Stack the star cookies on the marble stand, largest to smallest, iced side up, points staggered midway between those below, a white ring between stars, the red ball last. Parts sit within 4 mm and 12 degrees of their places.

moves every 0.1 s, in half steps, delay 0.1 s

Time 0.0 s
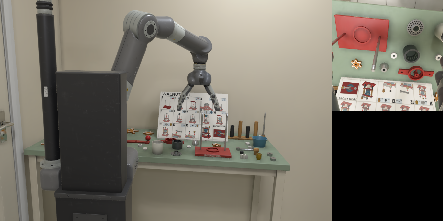C511 R541560584500600500400500506152t500408676i530590678m500590678r470590678e478476510

hold
Ri500503499r500503499
Ri500513494r500513494
Ri500520490r500520490
Ri500527483r500527483
Ri500521485r500521485
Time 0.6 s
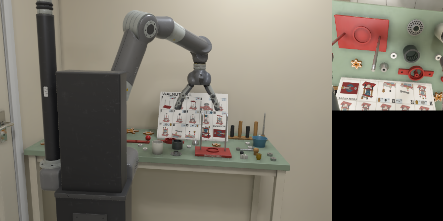C511 R541560584500600500400500506152t500408676i530606671m500590678r470606671e478476510

Ri500513489r500513489
Ri500507494r500507494
hold
hold
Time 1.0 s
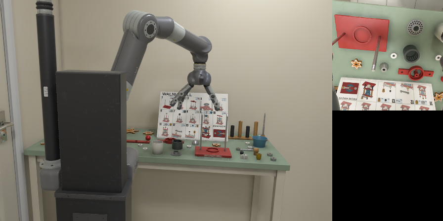C511 R541560584500600500400500506152t500407676i530625657m500590678r470625657e478476510

R500496500
R500486500e500486500
R500472500e500470500
R500462500e500460500
R500452500e498458500
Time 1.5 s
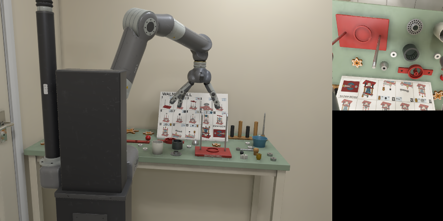C511 R541556584500600500400500506152t500407676i530625657m500590678r470625657e478472510

R500448500e498458500
R500452500e498458500
R500458500e500458500
R500462500e502458500
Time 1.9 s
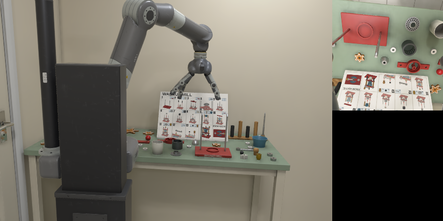C511 R541545584500600500400500506152t500407676i530625657m500590678r470625657e477463510

R500460498e500458500
R500458498e500458500
R498458500e500458500
R498460500e500458500
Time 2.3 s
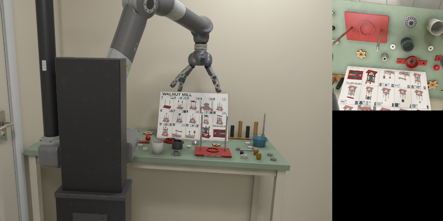C511 R541536584500600500400500506152t500407676i530625657m500590678r470625657e477454510

R500458500e500460500
R500460500e500460500
R500466500e502460500
R500476500e504464499
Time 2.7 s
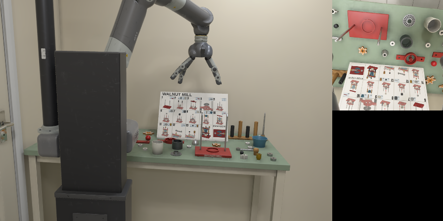C511 R541527584500600500400500506152t500407676i530625657m500590678r470625657e477444510

hold
hold
hold
hold
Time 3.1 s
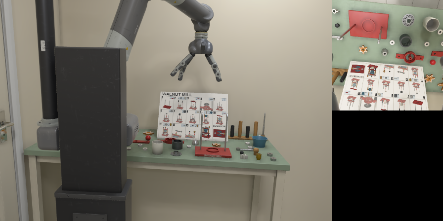C511 R541524584500600500400500506152t500407676i530625657m500590678r470625657e478440510

hold
hold
B500500496
B500500490
B500500481
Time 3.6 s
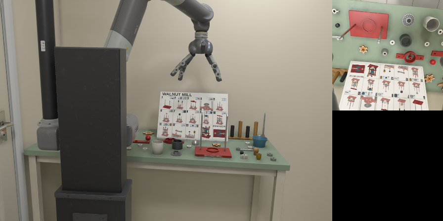C511 R541524584500600500400500506152t500407676i530625657m500590678r470625657e478440509

B500500473
B500500465
R502500500 B500500459
B500500452
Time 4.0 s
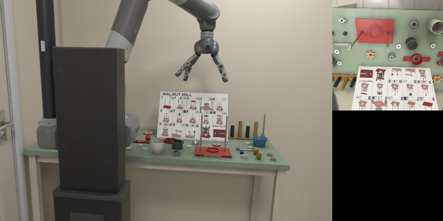C511 R548524576500600500401500514152t500407676i530625657m500590678r470625657e479440507

R501500498 B500500445
B500500439
B500500435
B500500431
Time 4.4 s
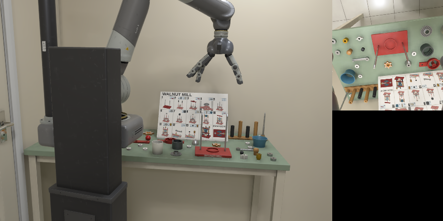C511 R561524558500600500405500530152t500407676i530625657m500590678r470625657e481440501

B500500427
B500500423
B500500421
B500500419
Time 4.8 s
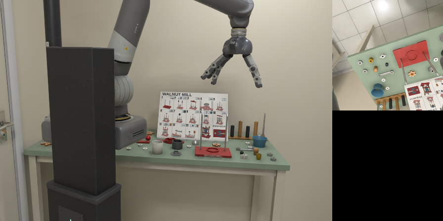C511 R573524531500600500414500551152t500407676i530625657m500590678r470625657e483440493

B500500419
R500498498 B500500419
B500500420
B500500421
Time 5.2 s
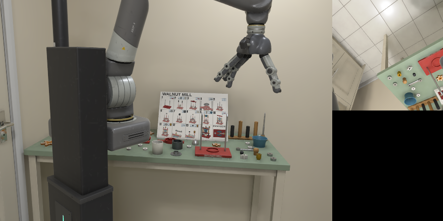C511 R578524498500600500429500570152t500407676i530625657m500590678r470625657e482440484

B500500424
R500500502 B500500427
B500500432
B500500437
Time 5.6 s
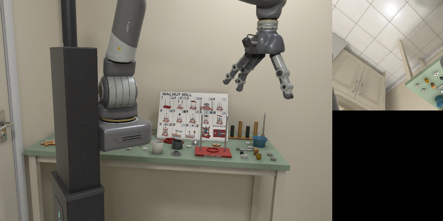C511 R576524467500600500448500585152t500407676i530625657m500590678r470625657e479440476

B500500442
B500500447
B500500454
R500500502 B500500461
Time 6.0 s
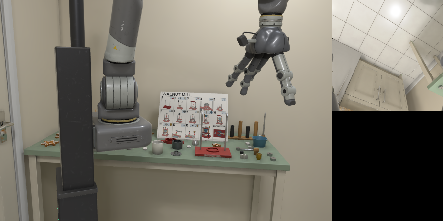C511 R570524443500600500464500593152t500407676i530625657m500590678r470625657e476440470

B500500469
B500500476
B500500484
R500500502 B500500492
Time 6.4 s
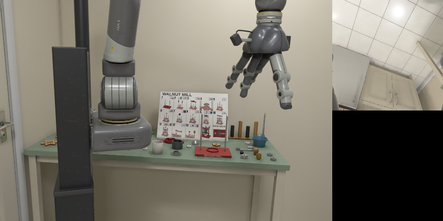C511 R564524431500600500474500596152t500407676i530625657m500590678r470625657e473440467

B504500498
B513500501
B525500503
B537500503
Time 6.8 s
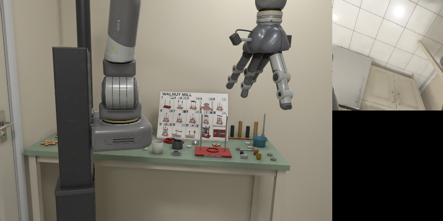C511 R565524430500600500475500597152t500407676i530625657m500590678r470625657e475440468

B547500504
B555500504
R502500501 B560500505
B562500505
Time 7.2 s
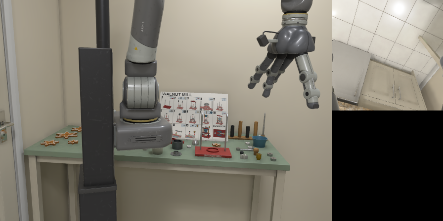C511 R585524437500600500474500597152t500407676i530625657m500590678r470625657e495440473

B561500505
B558500505
B553500504
B544500503
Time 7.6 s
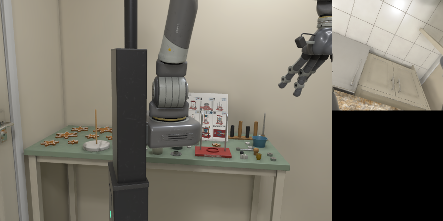C511 R612524446500600500473500596152t500407676i530625657m500590678r470625657e521440481

B534500503
B522500502
B510500501
B502500503
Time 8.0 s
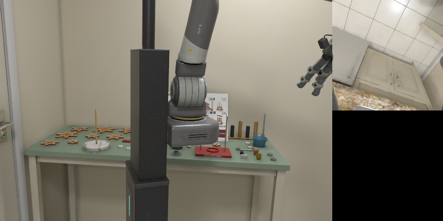C511 R628524451500600500472500596152t500407676i530625657m500590678r470625657e536440485

B499500510
B499500519
B500500528
R501500504 B500500536
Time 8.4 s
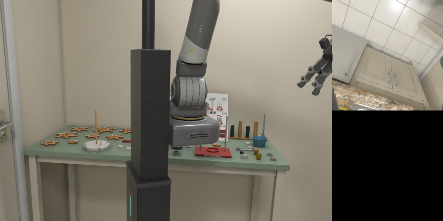C511 R630524455500600500469500595152t500407676i530625657m500590678r470625657e537440486

B500500544
B500500550
B500500557
B500500563
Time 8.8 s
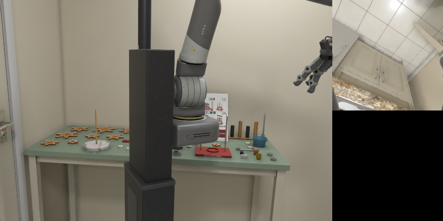C511 R636524472500600500457500590152t500407676i530625657m500590678r470625657e540440490

B500500568
R500500502 B500500572
B500500575
B500500578
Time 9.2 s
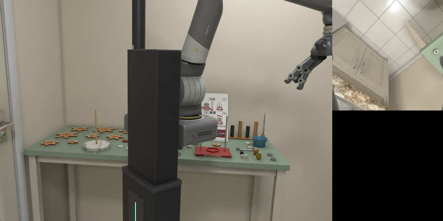C511 R641524499500600500439500579152t500407676i530625657m500590678r470625657e544440497

B500500580
B500500581
B500500580
B500500579
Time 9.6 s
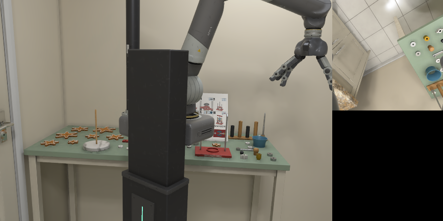C511 R640524531500600500421500562152t500407676i530625657m500590678r470625657e545440506

B500500578
B500500575
B500500571
B500500567
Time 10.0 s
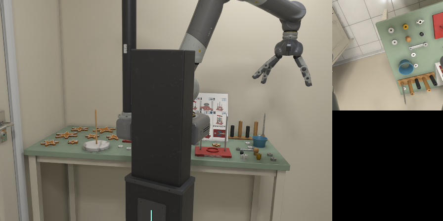C511 R630524562500600500409500541152t500407676i530625657m500590678r470625657e545440515

B500500562
B500500555
B500500548
B500500542
